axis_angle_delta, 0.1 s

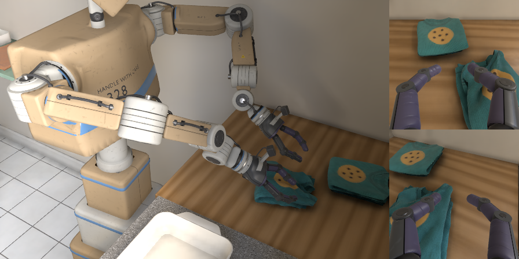R 615 -32 982, 82 26 -50, 27 -96 -4, 41, tips 0 -29 146, 0 29 147. L 603 135 983, 85 -11 -51, -10 -99 4, 42, tips 0 30 146, 0 -29 147. Base. Camera 693 -826 1720, -34 74 -58, 91 42 0

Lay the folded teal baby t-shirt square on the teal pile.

right position: 0.2 0.6 -0.8; rotation: 0.45 -0.15 0.88 2.9; gripper: 4.2; thumb: 0.0 0.0 0.0; index: 0.0 0.0 0.0
left position: 0.2 -0.5 -0.9; rotation: -0.72 -0.62 -0.31 1.7; gripper: 4.3; thumb: 0.0 0.0 0.0; index: 0.0 -0.1 0.0
base: 0.0 0.0 0.0
